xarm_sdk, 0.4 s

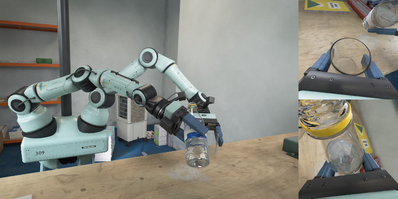R 526 352 108, 73 49 -48, 60 -12 79, 66. L 437 462 51, 78 -36 -51, -41 -91 2, 82. Camera 999 -12 313, -91 39 -16, 39 92 3
right.set_servo_cartesian([526.1, 352.1, 107.5, 121.0, -22.7, 111.0])
right.set_gripper_position(595)
left.set_servo_cartesian([437.1, 462.4, 51.0, 178.2, -59.4, -22.4])
left.set_gripper_position(737)

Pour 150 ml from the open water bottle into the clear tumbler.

right.set_servo_cartesian([530.1, 370.2, 90.0, 115.5, -10.4, 111.9])
right.set_gripper_position(542)
left.set_servo_cartesian([437.0, 462.4, 51.0, 178.3, -59.4, -22.4])
left.set_gripper_position(683)
